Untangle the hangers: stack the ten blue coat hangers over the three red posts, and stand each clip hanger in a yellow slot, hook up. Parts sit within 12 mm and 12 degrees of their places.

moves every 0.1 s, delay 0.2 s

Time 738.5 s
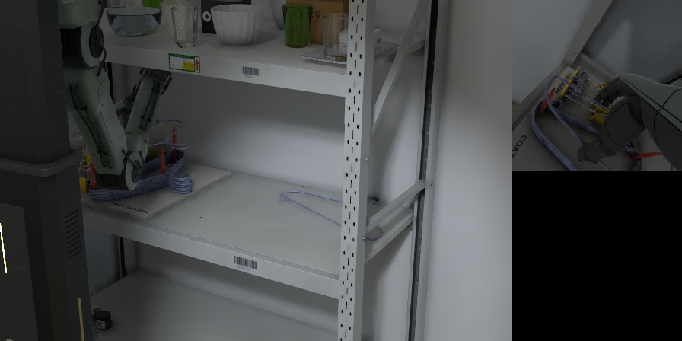C521 R406690808499600506422496562091t519500649i530610650m508612650r487551567e417678719

R501504499500500499500
R502509499501500499500
R501513499
R501514500501500499500
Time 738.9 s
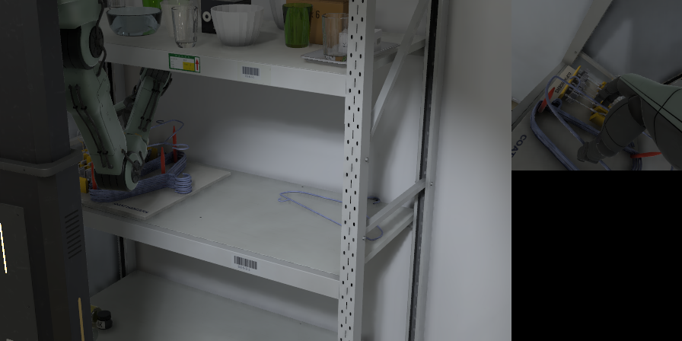C521 R407692808500600506422496562091t519500649i530610650m508612650r487551567e416679718

R500515500
R500514500
R500513500
R500514500
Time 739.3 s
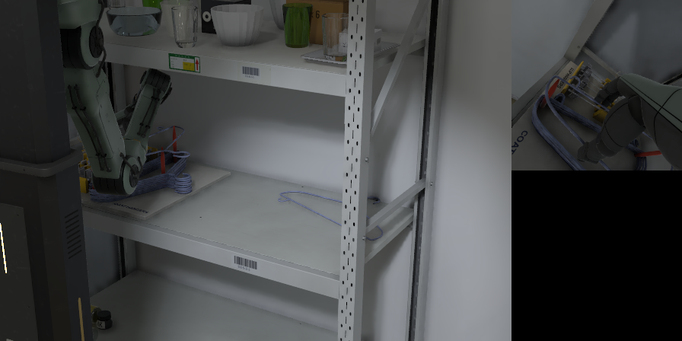C521 R407699808501600507422496562091t519500649i530610650m508612650r487551567e416680715

R499517500499500498500
R499518500497500496500
R499519500497500494500
R499520500497500494500
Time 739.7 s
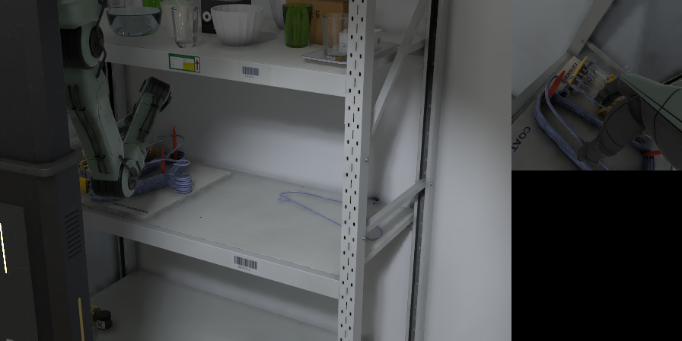C521 R407706808503600504421500562091t519500649i530610650m508612650r487551567e415681713

R499515500497500495500
R499508501
R500503501500500499500
hold
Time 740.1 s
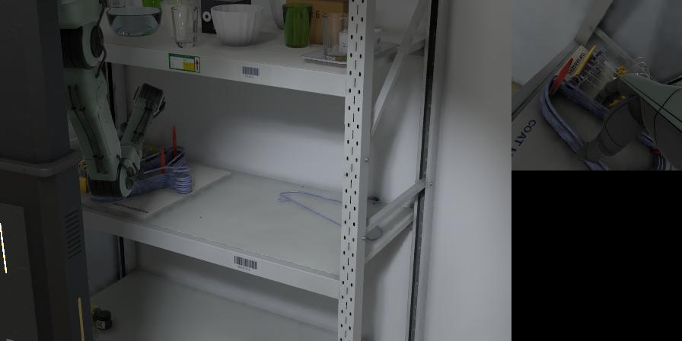C521 R407713808510599500422508562091t520500649i530610650m508612650r487551567e413681714

hold
R500503500
R500506499
R500505499
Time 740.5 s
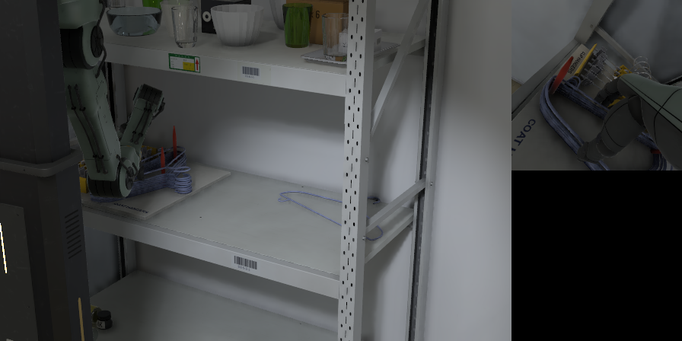C521 R407714808511599500422508562091t520500649i530610650m508612650r487551567e413681713

hold
hold
Rt501518501i500491501m500491500
Rt500506500i500497500m500497500
Rt500499500i500501500m500501500
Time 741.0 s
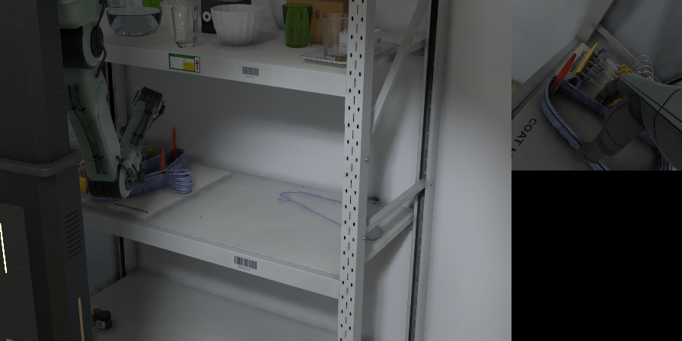C521 R407715808511599500422508562091t520500649i530610650m508612650r487551567e413681713

hold
Ri500501500m500501500
Rt500500501
Rt500498500i500503500m500503500
Rt500494500i499506501m500507500r500499504
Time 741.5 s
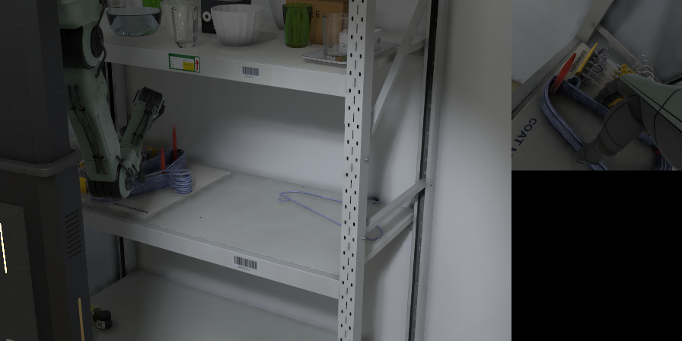C521 R407715808511599500422508562096t520498649i531612650m508614650r487551567e413682713

Rt500492499i500506501m500507500r500498506
Rt500495499i500506500r500499506
Rt500499500r500499507
Rr500499506
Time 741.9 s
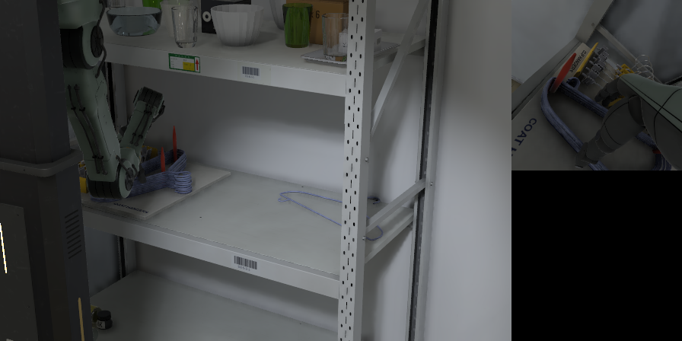C521 R407715808511599500422508562110t520491649i530619651m508621650r487550572e413682713

Rr500499505
hold
hold
hold
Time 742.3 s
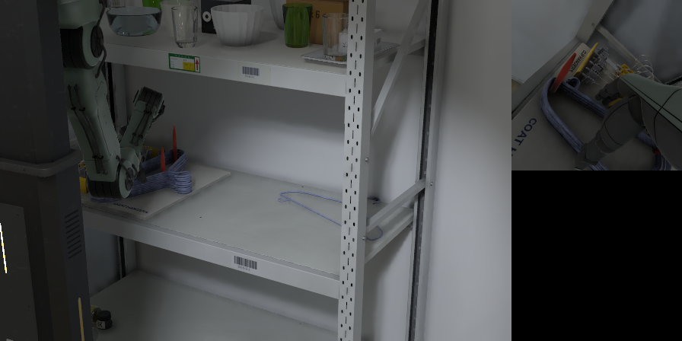C521 R407715808511599500422508562112t520490648i531622650m508622650r487548579e413682713

hold
R500498500
R500494500
R500484500
R500476500
R500472501
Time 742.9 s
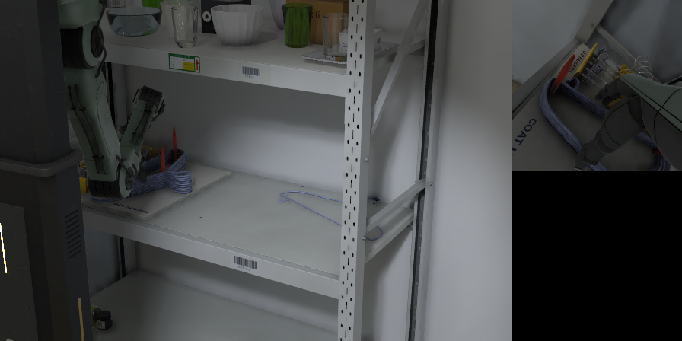C521 R407713808511599500422508562112t520490648i531622650m508622650r487548580e413681714

R500473500499500500500
R500481500
R500492500
hold
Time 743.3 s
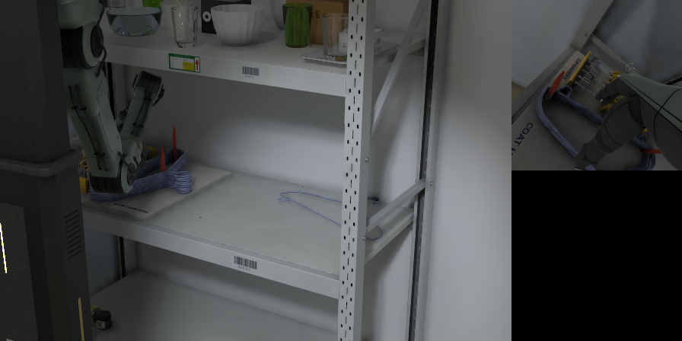C521 R407701808511599501422508562112t520490648i531622650m508622650r487548580e414679718

R500499501
hold
hold
hold
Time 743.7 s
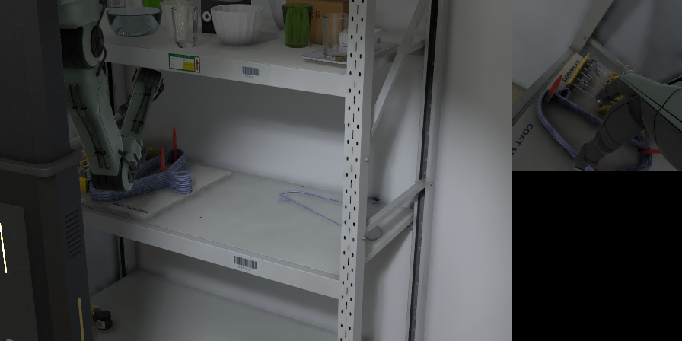C521 R407700808511599500422508562112t520490648i531622650m508622650r487548580e414679718

Ri499501500m500493499
Rt500499499i495502499m498466492
Rt500497499i492502499m498440467
Ri492502499m500446449
Ri498504499m498472454
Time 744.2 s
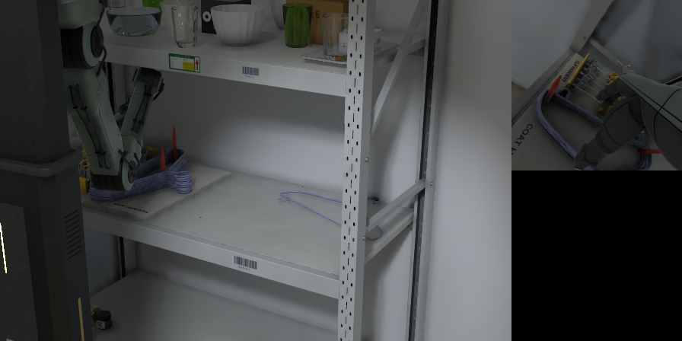C521 R407700808511599500422508562093t520489648i526621650m509582638r487548580e414679718

Rt500499500i497505498m501491475
Ri497502499m501498492
Rm501499496
hold
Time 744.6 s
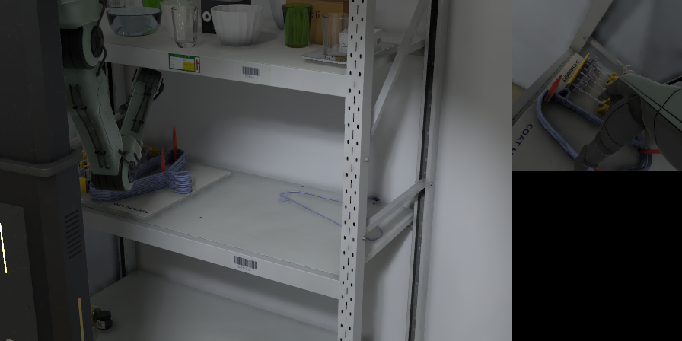C521 R407700808511599500422508562083t519487647i521625648m507553592r487548580e414679718

R501500499t500502501i499498501
R505500498501502500500t500505501i500495501
R513499496501504500500t500508501i500492501
R530498492502509501500t500510501i500491501
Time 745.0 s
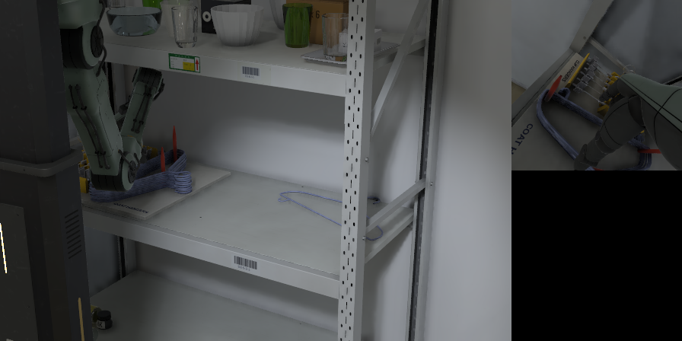C521 R408700808511599500423508563080t519489648i520622649m508553590r487548580e414679718

R546498488503515501500t500510500i500491500
R554497486503517501500t500506500i500490500
R556497485504518501500t500504498i500490500
R558497485504519500500t500503499i500490497
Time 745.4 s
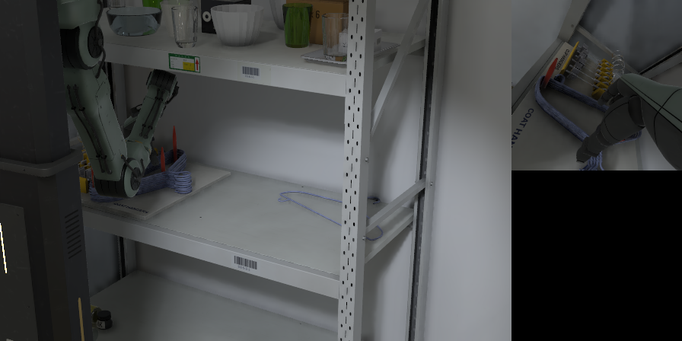C521 R426699803509600502436504577060t520502650i520610650m508553589r487548580e419682711

R560497484504519500500t500507500i500490491
R559497485504519500500t500508499i501490486
R557497485503519500500t500509494i502491485
R556499486503519501500t501510486i502491490
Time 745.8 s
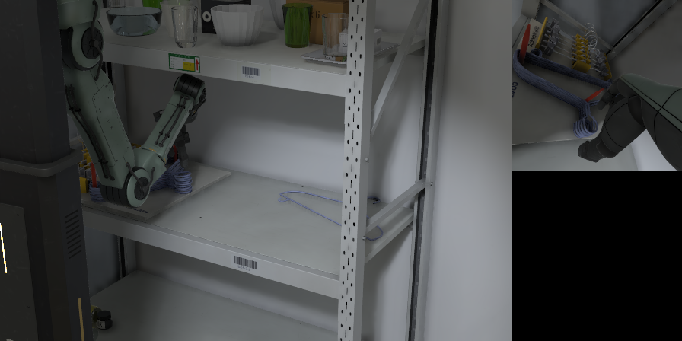C521 R452697797509599507461497592046t520508649i520594640m508553589r487548580e425683703

R555502487503520501500t502511482i502491496
R555508489501522501500t501510486i501491499
R555514492500525501500t501509493i501490500
R555519493499527502500t500509498i500495500
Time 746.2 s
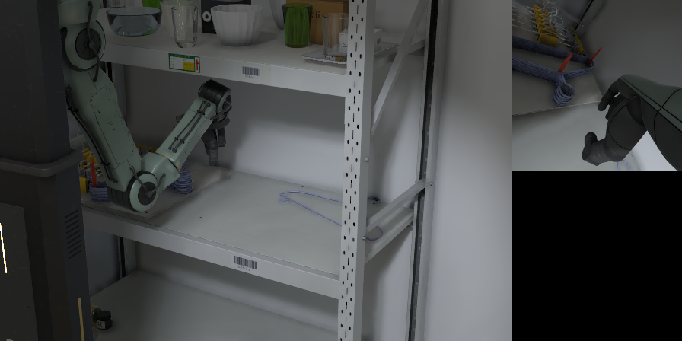C521 R477698791508599508492493599025t522523631i523582631m508553589r487548580e430683700

R555520494499527502500t501508500i501496500
R557521494499528502500t500506500
R559521493499530502500t500507500i500498500
R558521493500529502500t500500499i500496499r500500499
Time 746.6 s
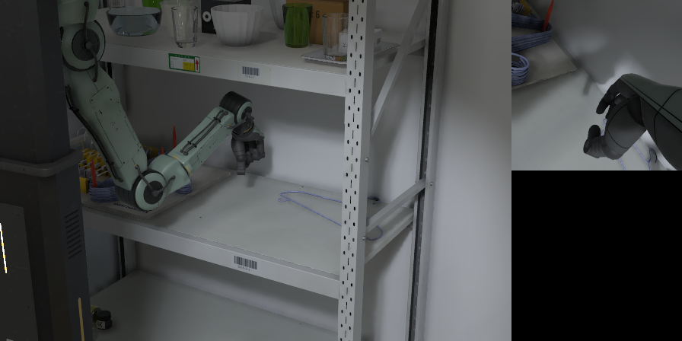C521 R502707787505600503533495594012t522533629i524576631m508553589r487548580e435682700

R556520494500528501500t500498500i500499500r500500501
R553519494499527501500t500501500r500500501
R549517494499524501500t500504500
R534512496500517500500t500502499i500498499r500500499
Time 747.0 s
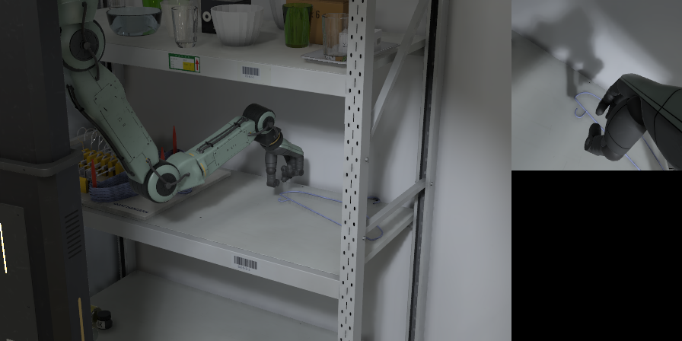C521 R526716784501600501570499571010t522534629i524574630m508553589r487548580e444677704

R518507499500509500500t501505497i501494497m500500497r500500497
R507503500500504499500t500501500i500501500m500499500r500500499
Rm500500501r500500501
hold
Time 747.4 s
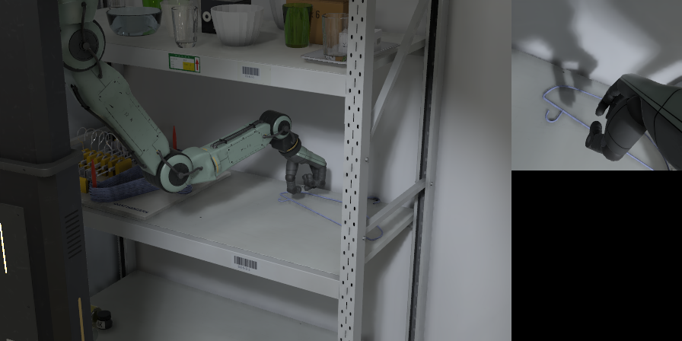C521 R537720782499600500581500558003t523539627i524571629m508553588r487549578e449673707

hold
R500506501
R500513501
R500520500499500500500
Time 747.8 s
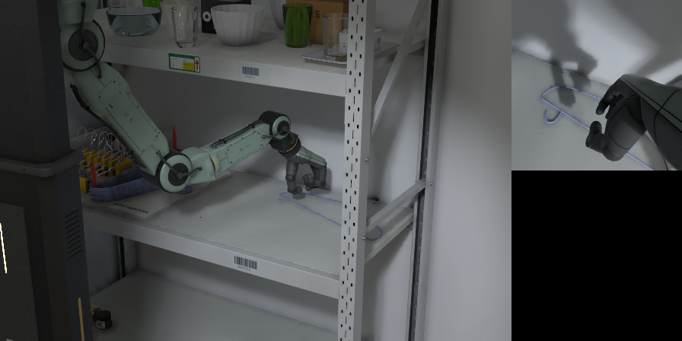C521 R537721783500600501581500558006t522538628i524574630m508553589r487549580e449674707

R500523500
R500518500
R500511500
R500505500
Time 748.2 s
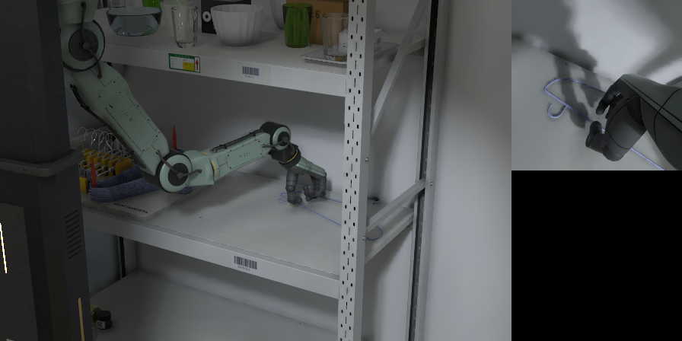C521 R537730783500600500581501558006t522538628i524575630m508553589r487549580e449674707

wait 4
R500500500
hold
R500501500
hold
R500501500
hold
